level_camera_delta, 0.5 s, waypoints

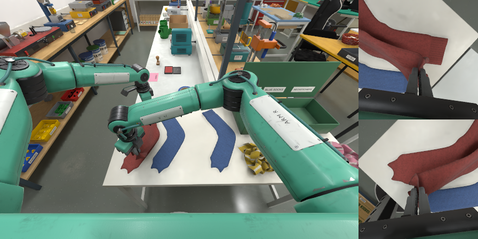R -184 540 288, 0 100 0, 45 0 89, 4. L -180 539 563, 0 100 0, -44 0 90, 4. Base. Head 0 49. Camera 632, 0 75 66, 100 0 0

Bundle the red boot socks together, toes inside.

R481524500500499500502 L481524500499499500502 B500500500
